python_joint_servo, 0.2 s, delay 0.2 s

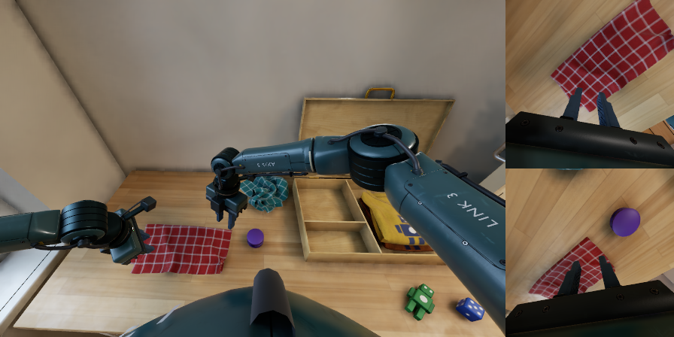R joints 87 -7 -112 68 -75 66 101, 422 110 825, -13 10 -99, -51 -86 -1, 34. L joints 81 83 -113 135 -130 60 12, 335 310 831, 29 -1 -96, -75 -62 -22, 28. Torso joints 385. Base. Head 4 42. Camera 113 6 1320, 74 5 -67, 7 -100 0
right.servo_j([1.518, -0.115, -1.956, 1.191, -1.308, 1.148, 1.771])
right.gripper.move(0.034)
left.servo_j([1.422, 1.441, -1.970, 2.349, -2.266, 1.047, 0.208])
left.gripper.move(0.028)
torso.move(0.385)
base.move(0.000, 0.000, 0.000)
head.move(0.070, 0.732)

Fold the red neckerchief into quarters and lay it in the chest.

right.servo_j([1.483, -0.149, -1.948, 1.109, -1.295, 1.186, 1.615])
left.servo_j([1.424, 1.284, -2.004, 2.416, -2.368, 1.143, 0.630])
left.gripper.move(0.031)
torso.move(0.384)
head.move(0.069, 0.732)
